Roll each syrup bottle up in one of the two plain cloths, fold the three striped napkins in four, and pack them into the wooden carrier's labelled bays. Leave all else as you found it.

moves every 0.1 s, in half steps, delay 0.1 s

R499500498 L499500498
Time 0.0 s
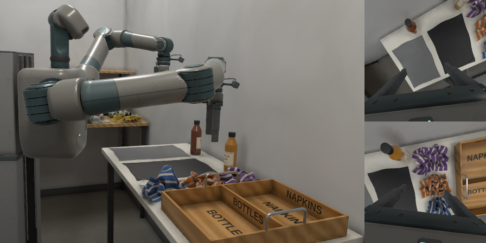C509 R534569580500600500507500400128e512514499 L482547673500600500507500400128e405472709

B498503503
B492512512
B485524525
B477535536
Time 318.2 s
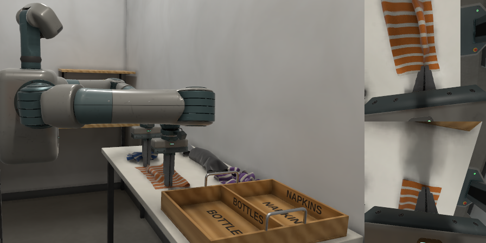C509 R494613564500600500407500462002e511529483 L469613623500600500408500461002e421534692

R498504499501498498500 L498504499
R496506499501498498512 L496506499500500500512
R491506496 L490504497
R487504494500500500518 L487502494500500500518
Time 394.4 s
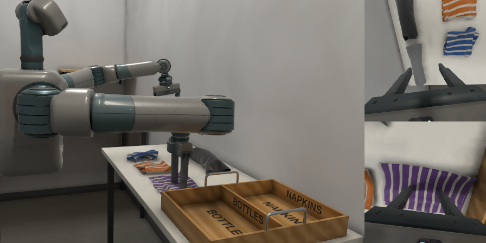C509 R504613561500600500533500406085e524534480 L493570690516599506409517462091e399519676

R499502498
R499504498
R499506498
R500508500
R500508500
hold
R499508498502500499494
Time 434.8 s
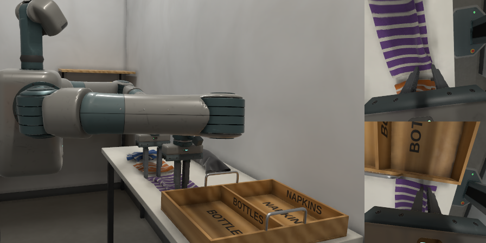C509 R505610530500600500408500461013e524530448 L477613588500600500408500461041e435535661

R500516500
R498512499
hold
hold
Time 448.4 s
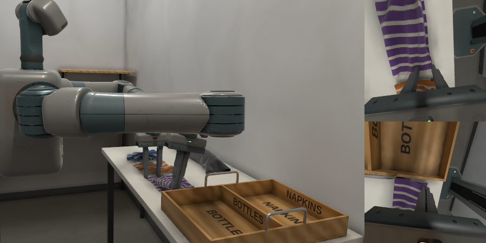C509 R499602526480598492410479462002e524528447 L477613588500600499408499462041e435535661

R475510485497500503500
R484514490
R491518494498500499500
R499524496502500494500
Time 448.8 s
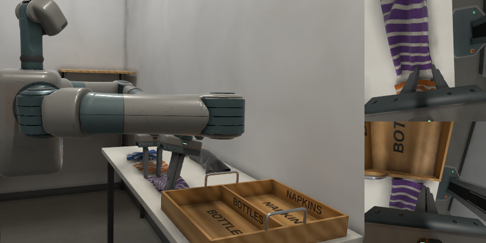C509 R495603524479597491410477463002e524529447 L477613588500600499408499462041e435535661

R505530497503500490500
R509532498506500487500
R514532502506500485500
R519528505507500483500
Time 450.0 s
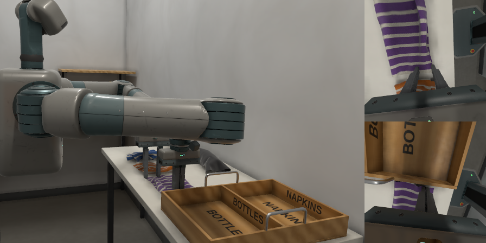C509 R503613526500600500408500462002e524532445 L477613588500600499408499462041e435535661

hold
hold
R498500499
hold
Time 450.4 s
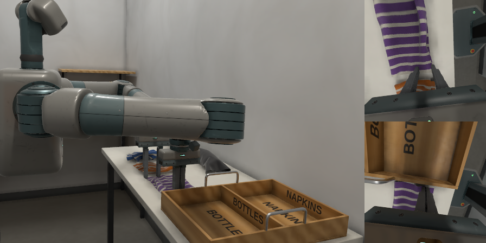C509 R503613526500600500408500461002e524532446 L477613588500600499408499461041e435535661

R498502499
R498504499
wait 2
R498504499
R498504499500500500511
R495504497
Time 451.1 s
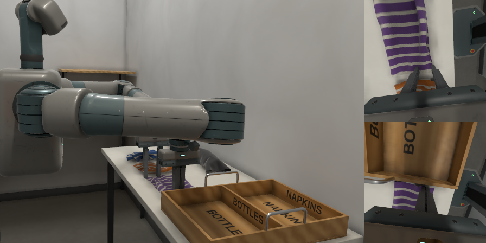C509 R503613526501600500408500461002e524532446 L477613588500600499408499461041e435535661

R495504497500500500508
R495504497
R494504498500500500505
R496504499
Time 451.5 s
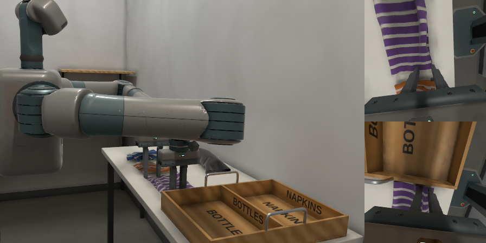C509 R502613526501600500408500462023e524532445 L477613588500600499408499461041e435535661

R496504499500500500504
R498504499
hold
hold
R498484499500500500504 L499486502502500501503
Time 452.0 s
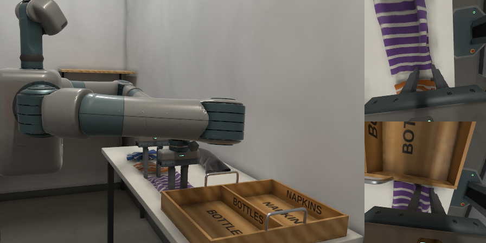C509 R502613526500600500408500462027e524533445 L477613588500600499408499461041e435535661

R498466501500500500507 L499468502502500501505
R499452504500498500500 L501450504
R498450506500496500505 L500442508502500501503
R497456510500490500500 L501442519
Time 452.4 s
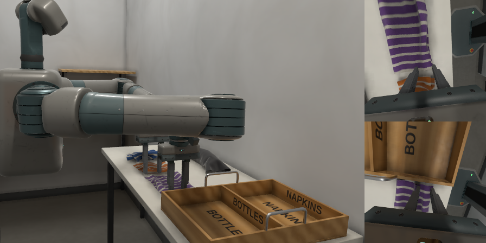C509 R502607527500600500408500461039e524529445 L477606589499600500408500462049e434531661

R498462514500482500505 L502442532500500500503
R497466518500472500500 L501444550
R498470522498466499505 L502446565500500500504
R498472524500460500500 L501446575
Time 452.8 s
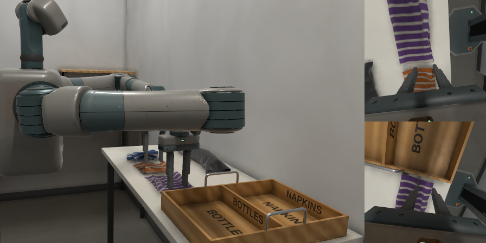C509 R502600529500600500414500448049e524525448 L478597596499600500408500461056e428525665

R499476527500456500505 L503448582500500500503
R497482528500454500500 L502450585
R498488531500454500505 L504454588500500500504
R496492530500454500500e501492533 L506458586e449480522
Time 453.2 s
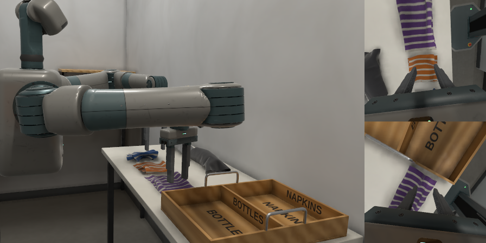C509 R502597534500600500431500428059e525523453 L479588611499600500408499462063e418522670

R498496531500456500505 L509462585502500499504
R496500532500458500500 L513462584
R497502534500458500505 L514462587503500497504
R497504536500456500500 L519462592
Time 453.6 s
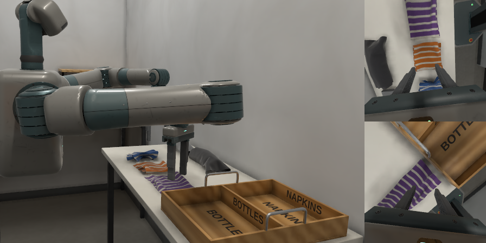C509 R502596540500600500452500412069e525523459 L481581625500600500408500462071e410520673

R496504540500454500506 L521464594503500497504
R496504540500454500500 L522464597503500495500
R496506540500454500505 L524466597504500493504
R496506540500456500500 L526468598504500493500e478490506
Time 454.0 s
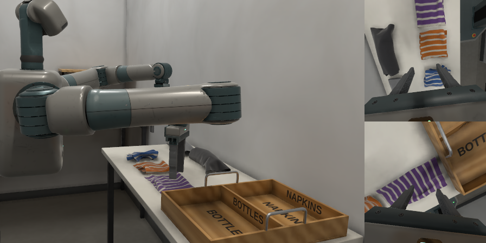C509 R501596546500600499474499403080e525524464 L484575640502600501408502462079e406519674

R494508540500456500505 L524474597504498493504e480490505
R495508536502458499500 L523478595504500493500
R495510534502460499504 L521482594504500493503
R496510530500464500500 L517488591504500493500
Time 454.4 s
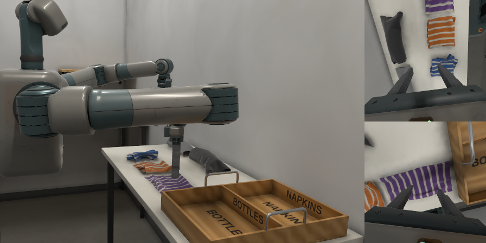C509 R500598554500600500502500400089e525525473 L488571659506600503408507462086e402518675

R497512526500468500503 L516492589504500493500
R498516524500470500500 L511498590504500491500
R496524522500472500503 L510498594504500491504
R497530520500472500500 L509500591504498491500
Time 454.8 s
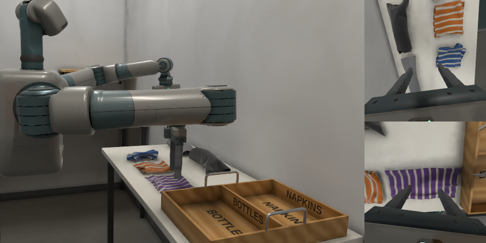C509 R500600558500600499519499402095e524527476 L491569673510599504408511462090e401518676

R498534516500474500503e497514518 L508500587504500493500e491500502
R496530514502480501500 L506500572504500493500
R497524510502484499500 L504498557
L500498533
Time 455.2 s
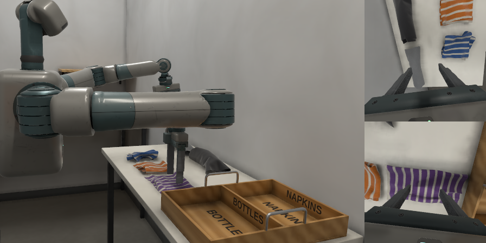C509 R500605561500600500534500406098e524530480 L492569688515599506409516462090e399519676

R500508500 L500500515502500499503
hold
R499502498
hold
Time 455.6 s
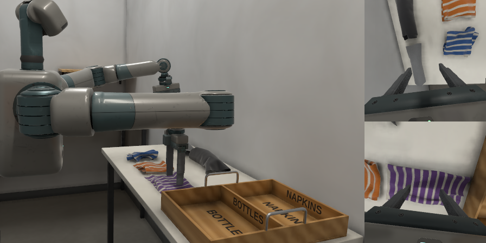C509 R500606561500600500536500407098e524530481 L492569690515599507409517462093e399519676

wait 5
L499498496
hold
hold
hold
L499500498
hold
hold
R499508498
R499514496500502500497
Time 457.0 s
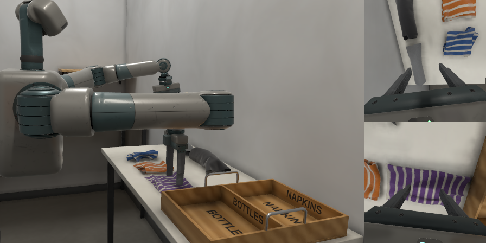C509 R500606561500600500535500407098e524530481 L492569690515599507409517462093e399519676

R500520494
R502522494499502502500
R499524496
R501524498500500500497
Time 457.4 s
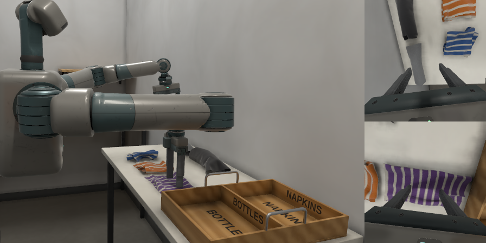C509 R500609561500600500535500406095e524532480 L492569690515599507409517462093e399519676

R499520498
R499516498
R499512498
hold
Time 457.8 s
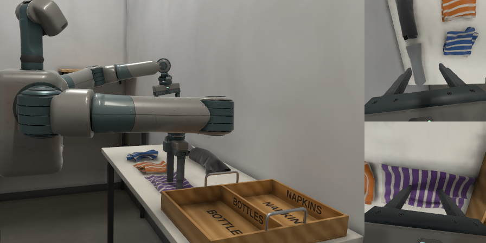C509 R500612561500600500535500406092e524534480 L492569690515599507409517462093e399519676

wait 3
R499502498
R499504498
R499506498
R499508498
R499510498
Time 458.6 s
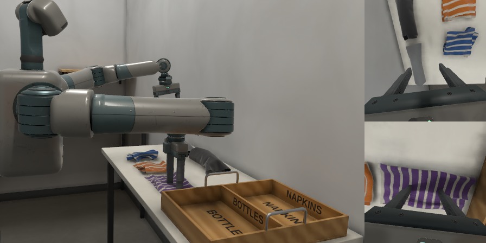C509 R500613561500600500535500406092e524535480 L492569690515599507409517462093e399519676

hold
R499508498
hold
R499508498500500500496
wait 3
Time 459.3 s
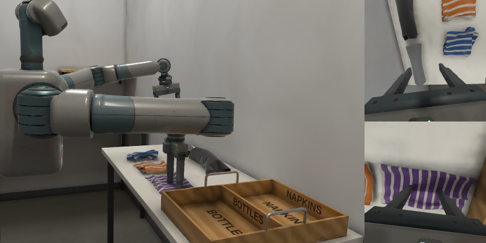C509 R500613561500600500535500406088e524535480 L492569690515599507409517462093e399519676

R499508498500500500496
hold
hold
hold
R499508498500500500495
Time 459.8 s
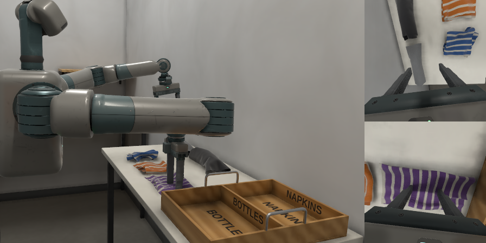C509 R500613561500600500535500406084e524535480 L492569690515599507409517462093e399519676

hold
hold
hold
R499508498500500500496
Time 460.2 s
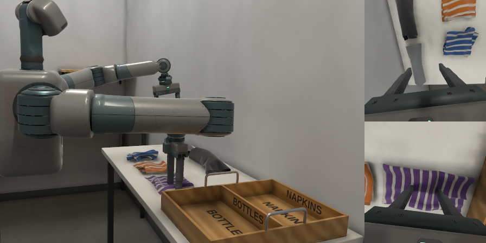C509 R500613561500600500535500406079e524535480 L492569690515599507409517462093e399519676

hold
hold
hold
R499508498499500502496
hold
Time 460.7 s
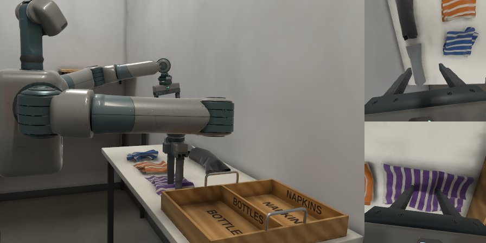C509 R500613561500600500535500406072e524535480 L492569690515599507409517462093e399519676

hold
hold
R499510498500500500496
hold
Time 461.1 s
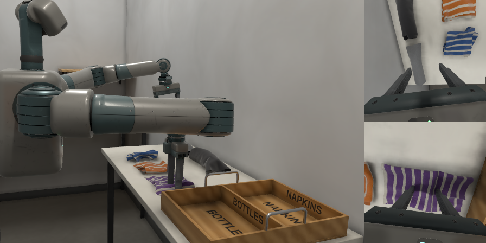C509 R500613561499600500535500406068e524535480 L492569690515599507409517462093e399519676

R499508498
hold
R499508498500500500496
hold
hold
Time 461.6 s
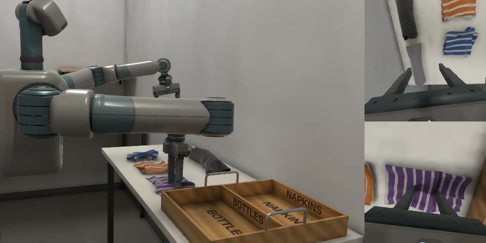C509 R500613561500600500535500406064e524535480 L492569690515599507409517462093e399519676

hold
R499510498500500500495
hold
R499508498
hold
R499508498500500500496
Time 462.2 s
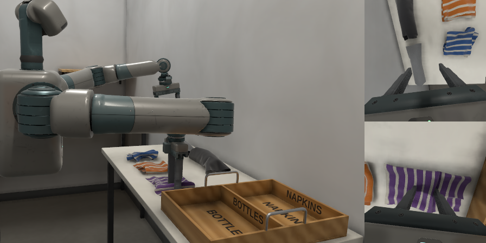C509 R500613561500600500535500406059e524535480 L492569690515599507409517462093e399519676

hold
hold
hold
R499510498500500500496
hold
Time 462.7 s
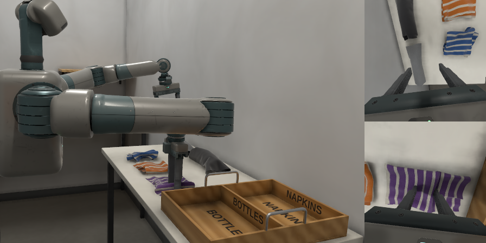C509 R500613561500600500535500406052e524535480 L492569690515599507409517462093e399519676

R499508498
hold
R499508498500500500496
hold
hold
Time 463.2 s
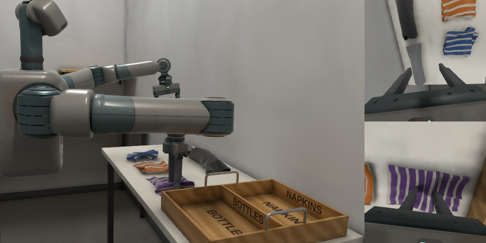C509 R500613561500600500535500406048e524535480 L492569690515599507409517462093e399519676

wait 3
R499506498
R499502496499500502493
hold
R502502494500500500494
R502502492
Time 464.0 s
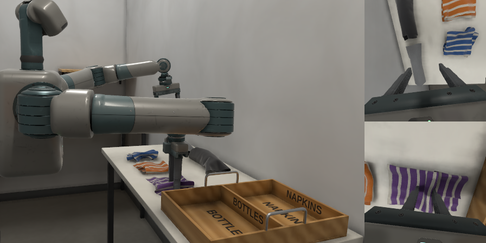C509 R500613561499600500535500406041e524535480 L492569690515599507409517462093e399519676

R503502490500500500494
R503502490
R500502492500500500494
R500502492
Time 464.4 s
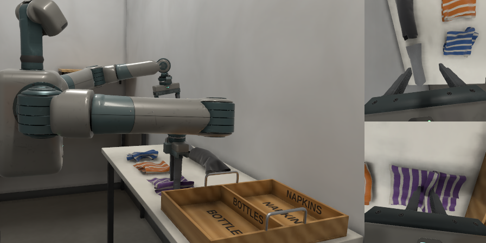C509 R500613560499600500535500406029e524535479 L492569690515599507409517462093e399519676

R500502492500500500494
R503502490
R502502492500500500495
R500502492
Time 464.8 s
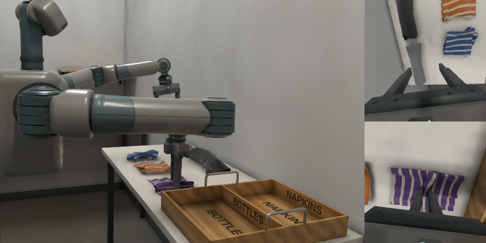C509 R501613559499600500535500406017e524535478 L492569690515599507409517462093e399519676

R500502492500500500494
R503502490500500500494
R503504490
R502502492500500500495
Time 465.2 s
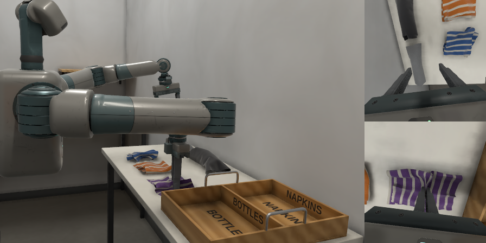C509 R501613557499600500535500406004e525535476 L492569690515599507409517462093e399519676

R500502494
hold
hold
hold
